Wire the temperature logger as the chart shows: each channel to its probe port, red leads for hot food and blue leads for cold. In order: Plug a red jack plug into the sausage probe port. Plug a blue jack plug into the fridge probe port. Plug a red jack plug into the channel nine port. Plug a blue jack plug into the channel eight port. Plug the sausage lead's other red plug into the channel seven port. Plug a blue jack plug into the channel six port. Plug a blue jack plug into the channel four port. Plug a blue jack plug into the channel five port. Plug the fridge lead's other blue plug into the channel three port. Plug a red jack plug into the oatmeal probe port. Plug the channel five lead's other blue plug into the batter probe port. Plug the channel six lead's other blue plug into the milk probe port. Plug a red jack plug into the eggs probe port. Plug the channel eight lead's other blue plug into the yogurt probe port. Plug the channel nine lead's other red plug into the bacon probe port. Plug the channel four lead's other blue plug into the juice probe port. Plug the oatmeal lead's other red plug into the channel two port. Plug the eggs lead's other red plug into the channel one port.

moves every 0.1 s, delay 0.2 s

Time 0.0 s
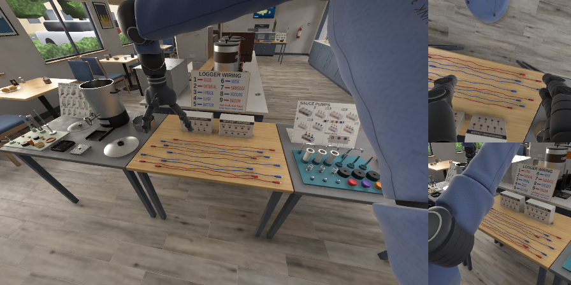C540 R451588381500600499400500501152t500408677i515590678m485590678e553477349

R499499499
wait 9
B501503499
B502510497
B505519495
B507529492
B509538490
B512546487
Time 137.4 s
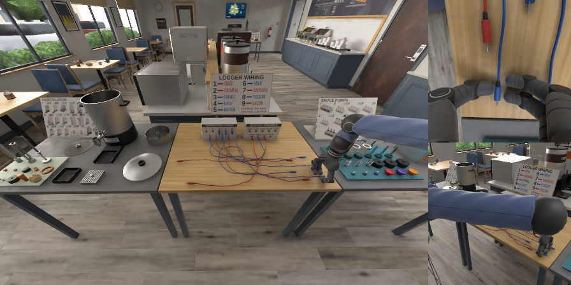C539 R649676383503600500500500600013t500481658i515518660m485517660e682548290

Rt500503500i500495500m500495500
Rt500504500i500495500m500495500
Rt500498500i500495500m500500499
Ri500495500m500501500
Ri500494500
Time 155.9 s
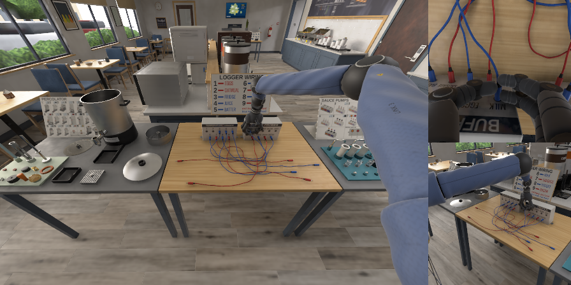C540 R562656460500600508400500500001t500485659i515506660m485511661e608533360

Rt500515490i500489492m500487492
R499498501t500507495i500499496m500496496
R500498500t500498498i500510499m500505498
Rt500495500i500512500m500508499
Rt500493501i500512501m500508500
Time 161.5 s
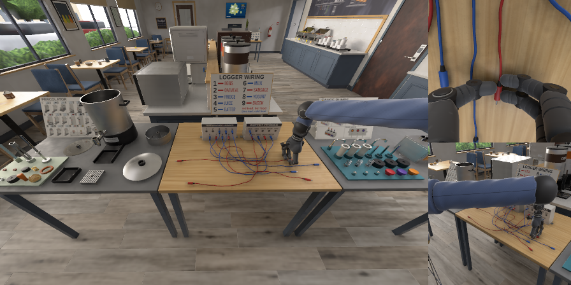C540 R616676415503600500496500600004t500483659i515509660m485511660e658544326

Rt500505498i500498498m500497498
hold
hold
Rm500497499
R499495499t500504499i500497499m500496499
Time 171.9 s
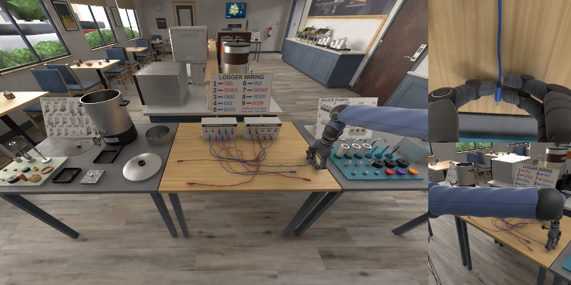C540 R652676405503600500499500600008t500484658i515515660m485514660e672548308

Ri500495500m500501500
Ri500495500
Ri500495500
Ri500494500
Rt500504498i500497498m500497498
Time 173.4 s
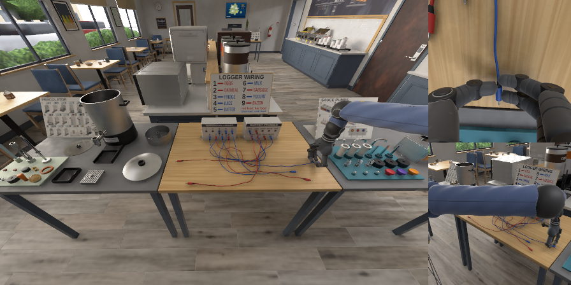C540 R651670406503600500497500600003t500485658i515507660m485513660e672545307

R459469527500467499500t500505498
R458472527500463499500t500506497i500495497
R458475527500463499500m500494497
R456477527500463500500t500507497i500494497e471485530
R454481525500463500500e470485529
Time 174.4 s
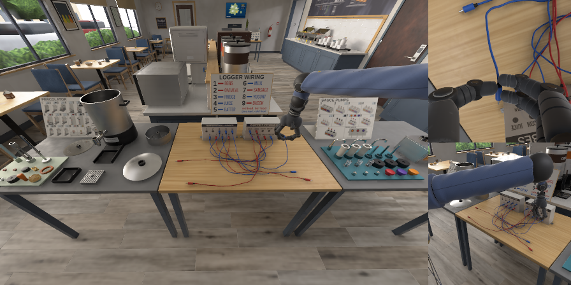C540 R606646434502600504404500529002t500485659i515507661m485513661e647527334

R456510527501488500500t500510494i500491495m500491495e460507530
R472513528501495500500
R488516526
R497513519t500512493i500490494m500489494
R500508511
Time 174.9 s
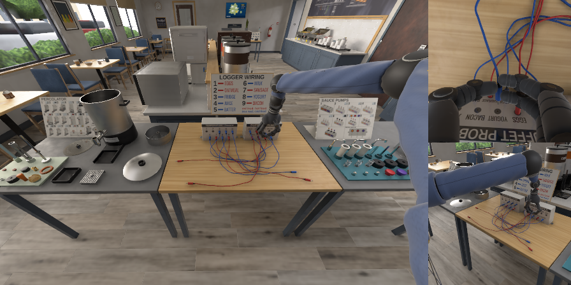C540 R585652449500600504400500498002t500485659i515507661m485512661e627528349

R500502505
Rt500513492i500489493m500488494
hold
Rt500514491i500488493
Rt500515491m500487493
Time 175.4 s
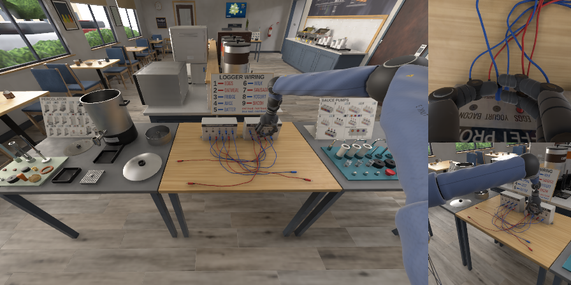C540 R585656454500600505400500499001t500485659i515506661m485512661e622532353

Rt500513493i500490494m500489494
R500499499t500513492
Ri500489494m500488494
R500498498
R500498498
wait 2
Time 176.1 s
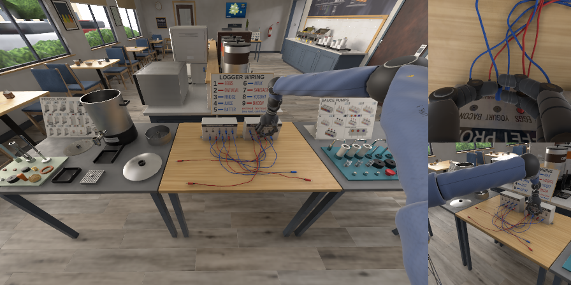C540 R585656454500600505400500499001t500486659i515506661m485512661e622532353

hold
R499498500502500500500
R499497502504501500500
R499497502505501500500
R499497503
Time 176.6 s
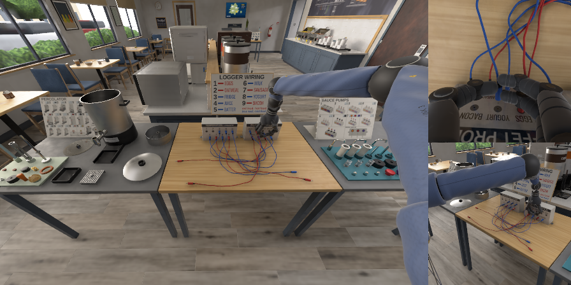C540 R585656454500600507400500499001t500486659i515506661m485512661e623532352

R499498503
R498498504t500514491i500488493m500487493
R499498504
R499499503
R500499502t500516490i500487492m500486492
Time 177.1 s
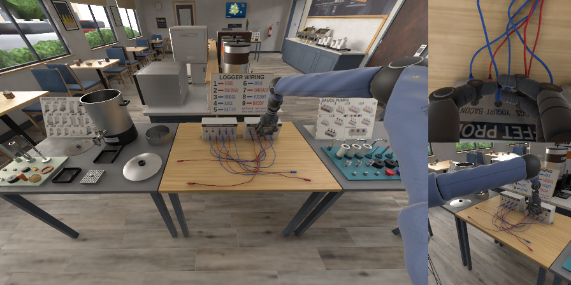C540 R585656457500599510400500500001t500486659i515506661m485512661e624532352

Rt500517489i500486491m500484491
R499499501t500518488i500485490
hold
hold
hold
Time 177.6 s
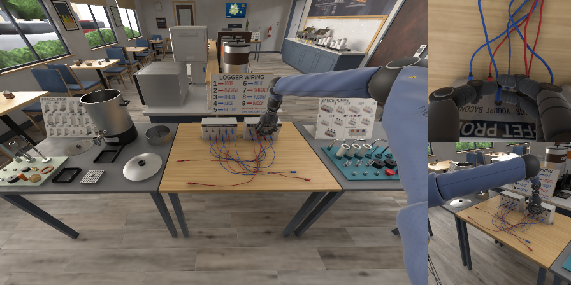C540 R585656458500599510400500500001t500486659i515506661m485512661e623533353

R500499500
R500499502
R499499504
R499499506
R500499507
R500499508
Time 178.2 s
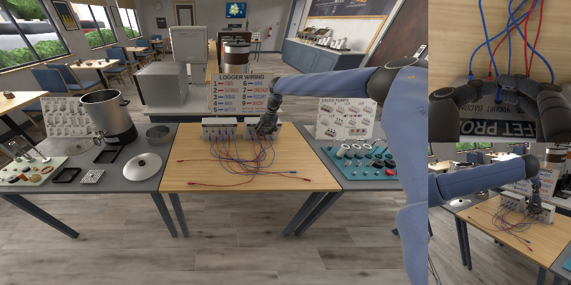C540 R585656458500599510400500500001t500486659i515506661m485512661e623533353

R500499506
R500499503
R500499501
R500499499
R500499498
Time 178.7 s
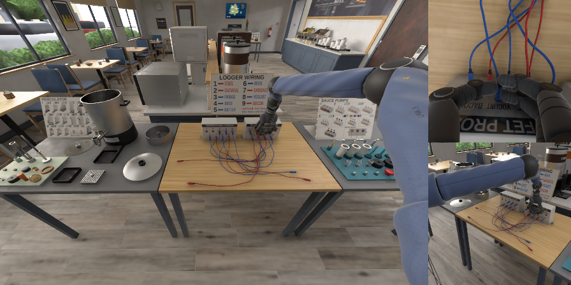C539 R585656460500599510400500500001t500486659i515506661m485512661e621534354

R500499500
R499499503e491502505
Rt500514490i500490492m500487492
R499499502t500504496i500501496m500497496
R500499501t500496499i500511499m500505499
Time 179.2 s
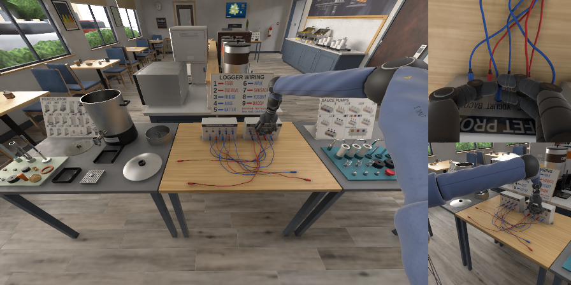C540 R585656460500599510400500500001t500486659i515506661m485512661e621533354

Rt500494499i500513499m500507499
Rt500493501i500512500m500507500
Ri500506500m500506500
Rt500498500m500506501
R499491494t500498500i500501500m500507501
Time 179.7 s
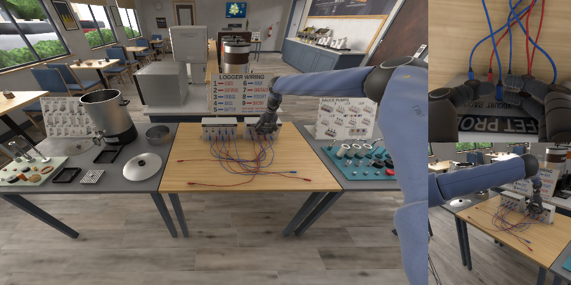C540 R585656460500599510400500500014t500481658i515518660m485517659e621533354

R499481489
R502475476500501500500m500501500
R507476461500503500500t500497500i500503500m500499500
R515483450499512500500t500495500i500505500m500501500e539491472
R522491447498523501500e540497470
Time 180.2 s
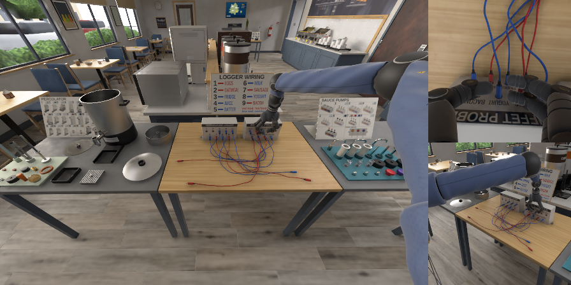C540 R586650455500599511400500500022t500478659i515521660m485524660e626528349

R526497447498531502500e539503470
R527500447498534502500
R527503447497535502500
R528507448497535502500
R527510449497535502500e531515470
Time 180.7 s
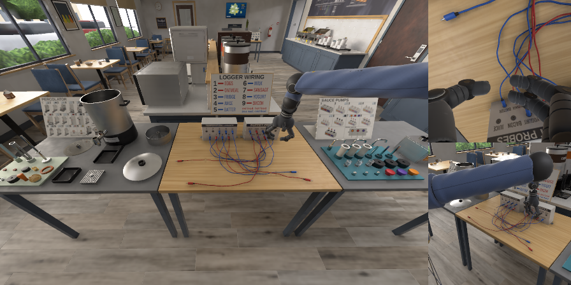C540 R597645428503600510409498542030t500473659i515526660m485525660e649526332

R527514449497535501500e529514469
R526518450498535501500e528516468
R525522452498534502500e527518467
R524522455498530502500
R522522458498524501500
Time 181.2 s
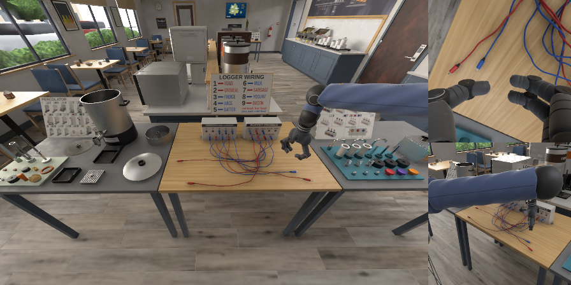C540 R612652401504600504454498589030t500473659i515526660m485525660e667534313

R518521465499515500500
R514521473499506500500
R509517482
R505512488
R502506493
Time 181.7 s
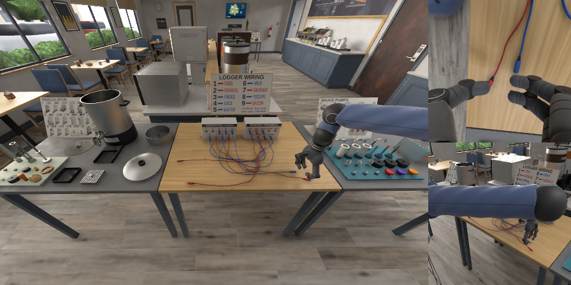C539 R623665381503600501490500599030t500473659i515526660m485525660e678542298

hold
hold
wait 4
R498498499
hold
hold
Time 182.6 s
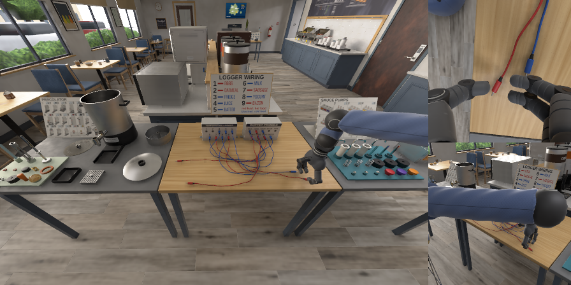C539 R625669378503600500490500599030t500473659i515526660m485525660e679544295

hold
R500498500500512500500e499500502
R502498501500523500500
R502498501500526500500
R502499500500524500500
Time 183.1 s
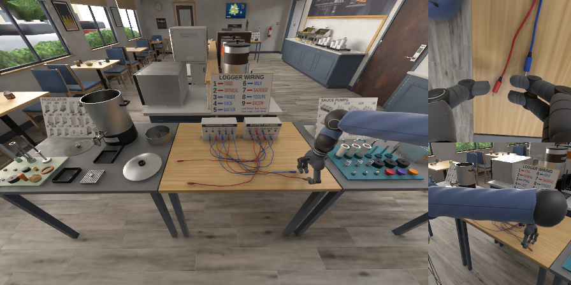C539 R625669378503600500502500600030t500473659i515526660m485525660e679544296

R501499500500515500500e499501502
hold
hold
hold
hold
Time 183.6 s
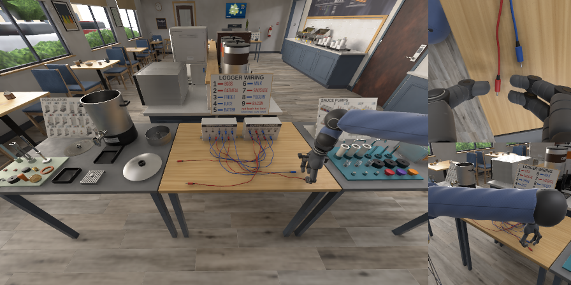C539 R626669379503600499529500596030t500473659i515526660m485525660e679545296

hold
R500499498
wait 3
R499503499
R499508499t500504500i500496500m500496500
R499511499i500499500m500498500
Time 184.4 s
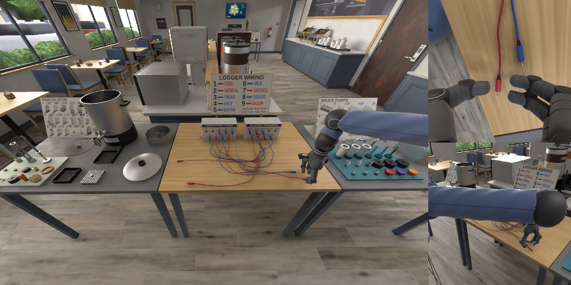C539 R626669378503600499529500596030t500473659i515526660m485525660e679545296

R499510500501500500500t500507498i500496499m500496499
R499508499t500500499i500499500m500499500
R499506499t500503499i500496499m500496499
R499504499t500499501i500499500m500499500
Rt500501500i500498500m500498499
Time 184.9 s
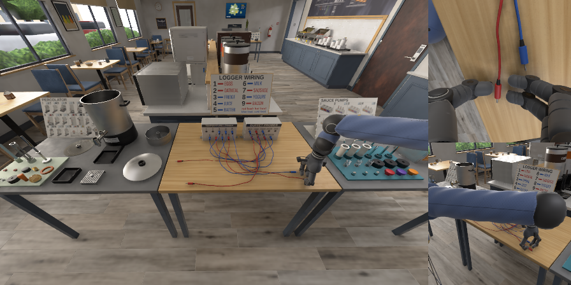C539 R626675378503600499529500596022t500478657i515522659m485522660e679548297

R499499499t500501501i500498501m500497501
Rt500504501i500496501m500496501
Ri500496501m500496501
Rt500504500i500495500m500495500
Rt500504500i500495500m500495500
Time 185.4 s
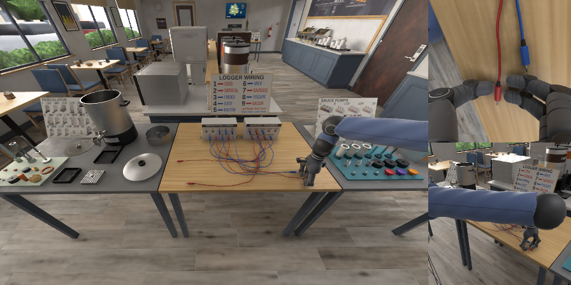C539 R626676378503600499529500596015t500480659i515519660m485518660e679548297

Ri500495500m500495500
Rt500503500i500495500m500495500
Rt500498500i500495500m500499500
Ri500494500
Ri500494499m500501499
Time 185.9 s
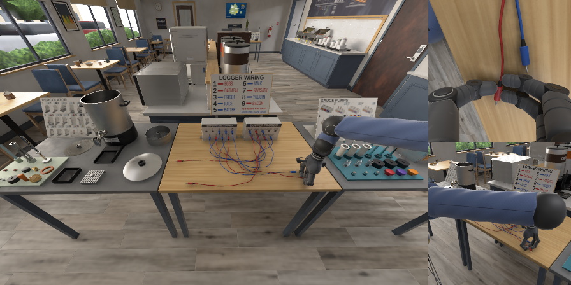C539 R626676378503600499529500596005t500485659i515512661m485512661e679548297

Ri500494499
Rt500502499i500499499m500498499
Rt500505498i500498498m500496499
hold
hold
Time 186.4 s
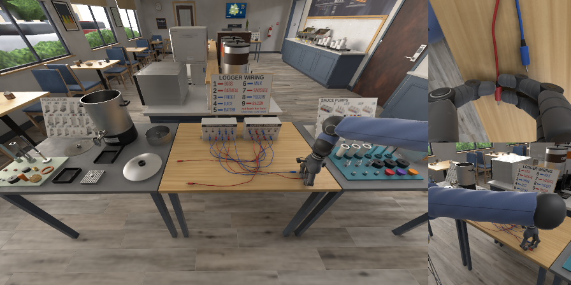C539 R626676378503600499529500596004t500482659i515507660m485512660e679548297

hold
R499488499
R498477502500499500500e499491500
R493468515500492500500
R487466529500484500500t500504498i500497498m500496498
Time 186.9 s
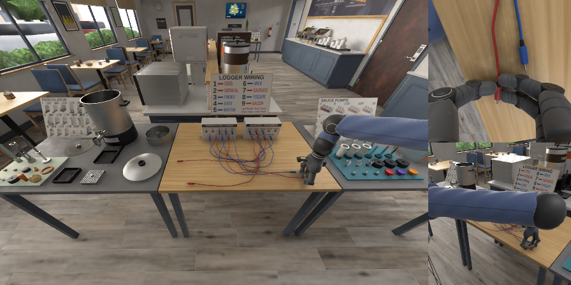C540 R626673378503600499529500596003t500484659i515507660m485511660e679548296

R484469536500475499500t500505498i500496498
R484474536500467499500e480484530
R485476534500464499500t500506497i500495498m500495498e479483529
R485477534500463499500m500494497e480484526
R484479534501464499500t500507496i500494497e479488526
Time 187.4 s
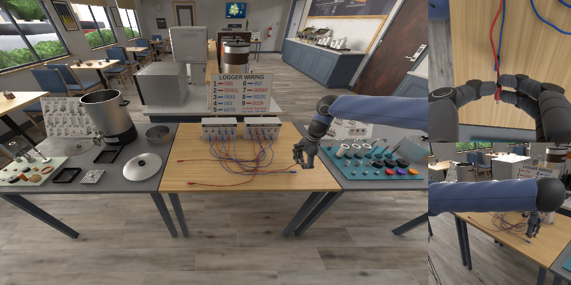C540 R619658395503600501486500599002t500484659i515507660m485511660e673539306

R483480536501464499500t500508496m500493497e478488526
R483482536501464499500e476488527
R482485537501463499500e475489527
R481489537501463499500t500509495i500492496m500492496e473492528
R480492537501464499500e470492529
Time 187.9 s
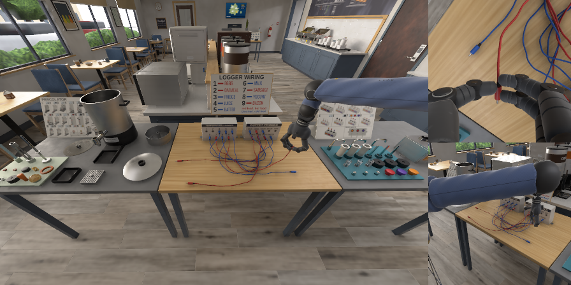C540 R611648415503600503426500568002t500484659i515507661m485511661e661530320

R479496538501464499500t500510494i500492495m500491495
R477499540501465499500
R478506542501474499500t500511494i500491495m500490495
R481510544501485500500
R488514538501494500500t500512493i500490494m500489494e464513529
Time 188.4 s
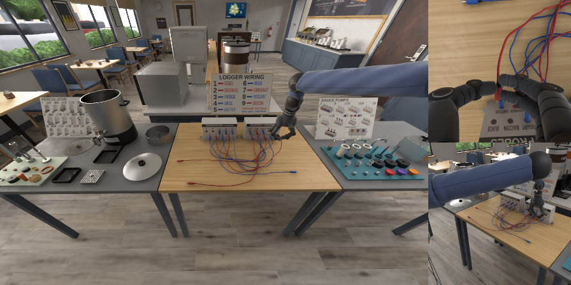C540 R600647436500600504400500508002t500484659i515507661m485511661e644526336

R494516529
R498513519t500514492i500489494m500488494
R500508511
R500503505
Rt500515491i500488493m500487493
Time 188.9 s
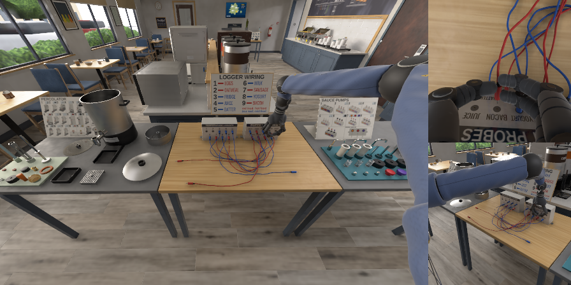C540 R596655453500600504400500499002t500484659i515506661m485511661e628531349

hold
Rt500516490i500487492m500486492
hold
Rt500517489i500486491m500485491
R499498500503500500500
R499498502505500500500
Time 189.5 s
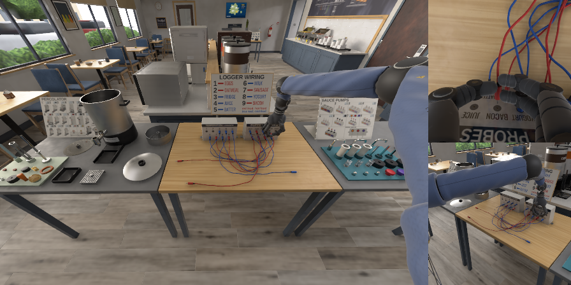C540 R596656454500600505400500499001t500485660i515506661m485511661e627532350

R499497503504500500500t500519488i500485491m500484491
R499497504
R498498504
R499499504
R499499503
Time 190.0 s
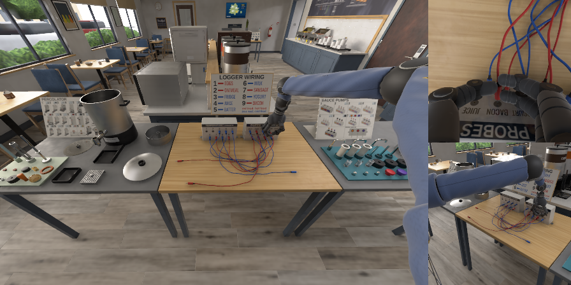C540 R596655456500600510400500500001t500485660i515506661m485511662e629532349

R499498503
hold
hold
R499499500
hold
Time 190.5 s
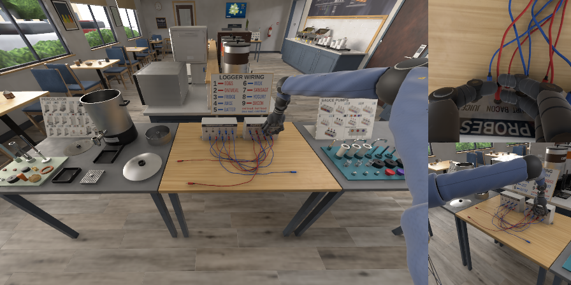C540 R596655458500600510400500499001t500485660i515506661m485511662e627533350

hold
R499498502
R499498504
R499499505
R499499506
R499498507
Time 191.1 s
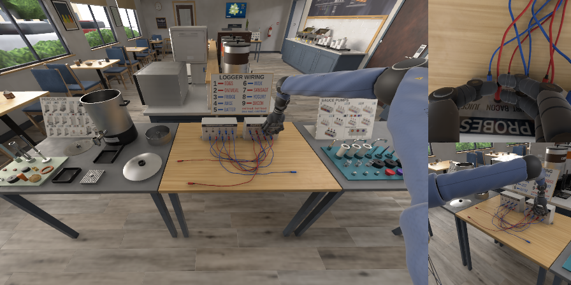C540 R596655459500600510400500499001t500485660i515506662m485511662e626533351

R499498507
R500498503
R500498501
R500499499
R499499498
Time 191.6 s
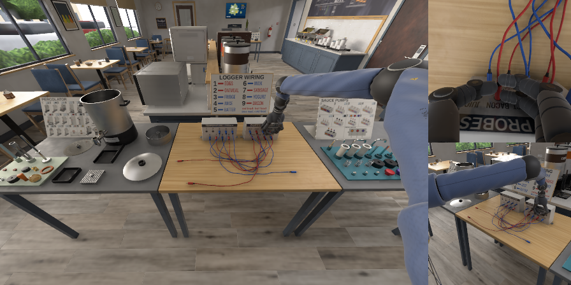C540 R596656460500600510400500499001t500485660i515506662m485511662e625534352

R499498500
R499498502i500484490m500483490
Rt500516489i500487491m500486491
Rt500507494i500498495m500495495
R500499501t500497499i500510498m500505498
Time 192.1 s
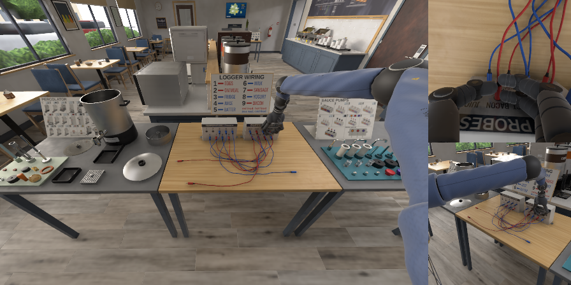C540 R596655460500600510400500500001t500485660i515506662m485511662e625534352

Rt500494500i500512499m500508499
R499498500t500494500i500512500m500508499
Ri500506501
Rt500501499i500501500m500503501
R499492496t500498500i500502500m500506501
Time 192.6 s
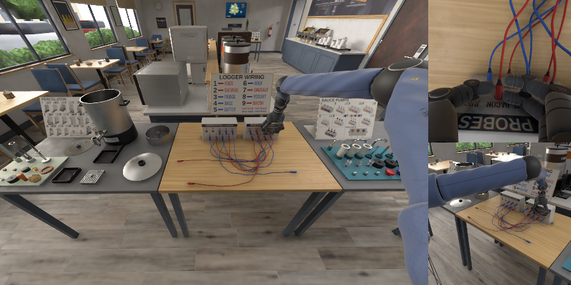C540 R596656460500600510400500499016t500480659i515518660m485518659e625534351

R499483492m500503501
R501477480500502500500m500501500e514488489
R502476464500505500500t500499500e526484480
R504480455499514501500t500495500i500505500m500503500e532491476
R507488455499526502500m500504500e531500477
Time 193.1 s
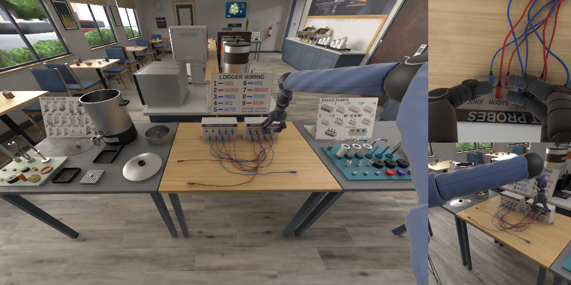C540 R597649454500599510400500502021t500478659i515521660m485522660e629530348

R509497456498532502500e528505479
R510500458498534502500
R510502459498534502500
R510505459497534502500
R509508460497534502500e520512483
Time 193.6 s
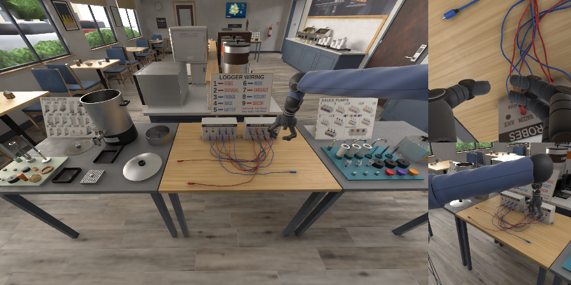C540 R601646431503600509414498551030t500473659i515526660m485526660e647527334

R509513461498534501500e519513483
R509517462498533501500e518516484
R509520463498533502500e518517483
R509521465498532502500
R509523465498530501500
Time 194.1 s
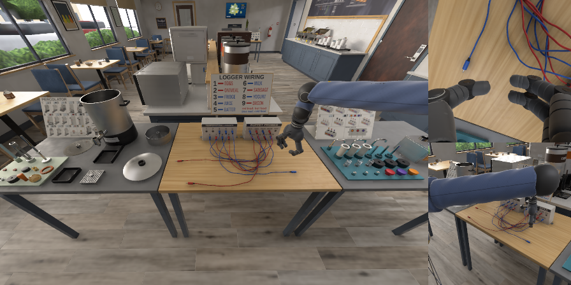C540 R607653410504600504461498592030t500473659i515526660m485526660e660534323

R508524468499523501500
R506522474500512501500
R504518480
R503513486499501500500
R501507491
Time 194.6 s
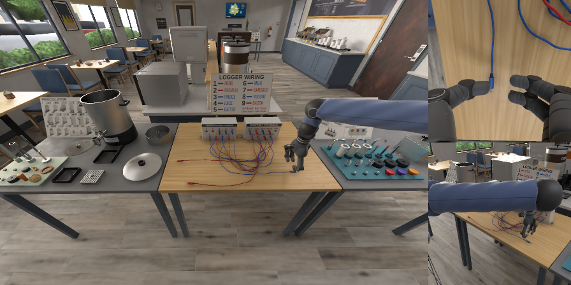C540 R611665394503600501500499600030t500473659i515526660m485526660e668543313

R500502496500500500500
hold
hold
hold
R499503500e498500503
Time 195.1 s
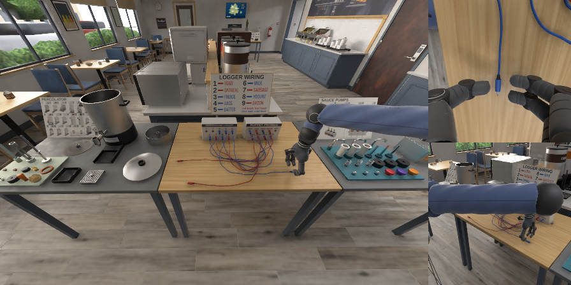C540 R612669391503600500501500600030t500473659i515526660m485526660e670545311

R499508499500499500500t500504500i500496500m500496500
R499511499t500505499i500498499m500498499
R500511499t500504500i500497500m500497500
R500509499t500502499i500498499m500498499
R499506498t500505497i500496498m500496498
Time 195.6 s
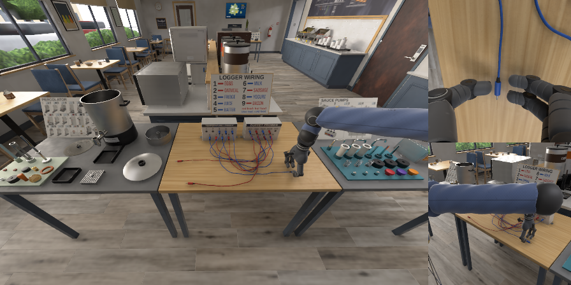C540 R612673392503600500500500600024t500477658i515523660m485523660e670546312

R498503499t500499500i500499500m500499500
R498501499t500502499i500497499m500497499
Rt500502502i500497502m500497502
Rm500496501
Rt500503501i500496501m500496501
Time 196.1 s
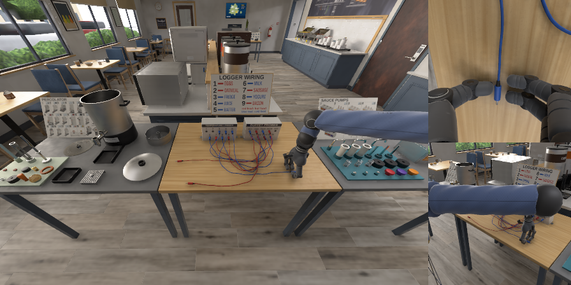C540 R612676391503600500500500600018t500479657i515520659m485520659e669548313

Rt500503500i500495500m500495500
Rt500503500i500495500m500495500
Rt500503500i500495500m500495500
Rt500503500i500495500m500495500
Rt500499500i500495500m500499500
